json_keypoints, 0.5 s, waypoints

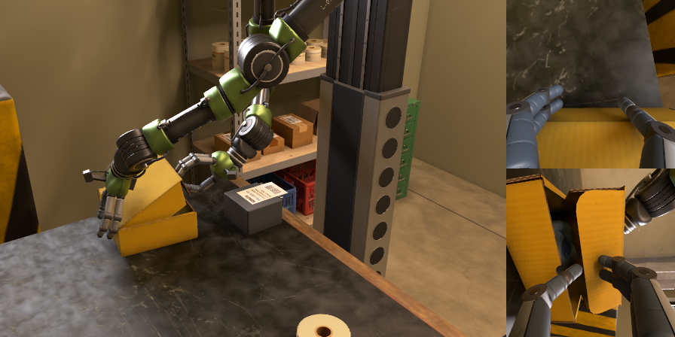R 432 -91 967, 99 -14 -8, 8 -1 100, 23, tips 0 -21 146, 12 19 146, -12 19 146. L 656 -85 913, 40 -6 -91, -23 -97 -4, 80, tips 0 49 145, 12 -48 147, -12 -48 147. Base. Camera 990 1053 1612, -51 -74 -44, -82 57 0
{"right": {"points": [313.5, -74.2, 977.2, 430.2, -91.0, 946.0, 433.6, -91.6, 988.9], "thumb": [0.0, -21.0, 145.6], "index": [11.5, 18.9, 146.3], "middle": [-11.5, 19.4, 146.1]}, "left": {"points": [607.6, -78.1, 1022.3, 644.1, -133.6, 910.6, 667.4, -36.4, 914.7], "thumb": [0.0, 49.1, 145.3], "index": [11.5, -47.7, 146.6], "middle": [-11.5, -48.2, 146.6]}, "base": [0.0, 0.0, 0.000]}

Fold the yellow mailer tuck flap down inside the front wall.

{"right": {"points": [314.4, -74.6, 989.1, 426.7, -90.5, 944.4, 435.1, -91.8, 986.2], "thumb": [0.0, -21.1, 145.6], "index": [11.5, 16.6, 145.6], "middle": [-11.5, 20.3, 146.1]}, "left": {"points": [606.0, -77.9, 1021.3, 642.2, -133.9, 909.5, 666.1, -36.0, 913.7], "thumb": [0.0, 50.2, 146.3], "middle": [-11.5, -47.3, 146.6]}}
